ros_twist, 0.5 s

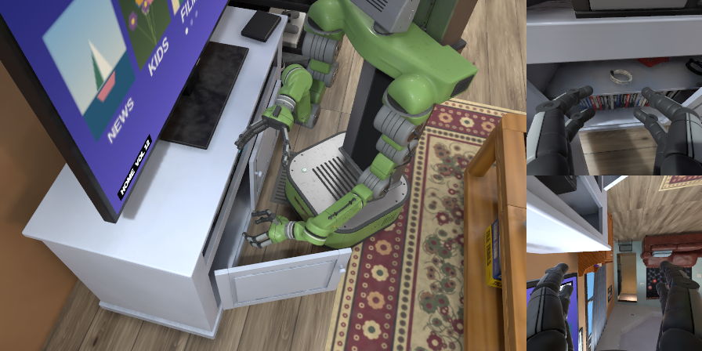R 474 64 820, 78 52 -34, -55 83 0, 126, tips 18 -74 147, 18 74 147, -18 74 147, -18 -74 147. L 534 99 456, 57 -67 -48, -77 -64 -3, 68, tips 18 46 146, 18 -38 147, -18 -37 146, -18 39 146. Camera 854 715 1821, -28 -48 -83, -86 50 0

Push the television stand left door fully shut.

right_twist: {linear: {x: 0.000, y: 0.000, z: 0.000}, angular: {x: 0.00, y: 0.00, z: 0.00}}
right_gripper: {position: 0.126}
right_thumb: {thumb_x: 0.000, thumb_y: 0.000, thumb_z: 0.000}
right_index: {index_x: 0.000, index_y: 0.000, index_z: 0.000}
right_middle: {middle_x: 0.000, middle_y: 0.000, middle_z: 0.000}
right_ring: {ring_x: 0.000, ring_y: 0.000, ring_z: 0.000}
left_twist: {linear: {x: 0.056, y: 0.195, z: 0.115}, angular: {x: 0.35, y: 0.29, z: -0.42}}
left_gripper: {position: 0.043}
left_thumb: {thumb_x: 0.000, thumb_y: -0.017, thumb_z: 0.000}
left_index: {index_x: 0.000, index_y: 0.017, index_z: -0.002}
left_middle: {middle_x: 0.000, middle_y: 0.013, middle_z: -0.002}
left_ring: {ring_x: 0.000, ring_y: -0.016, ring_z: -0.002}
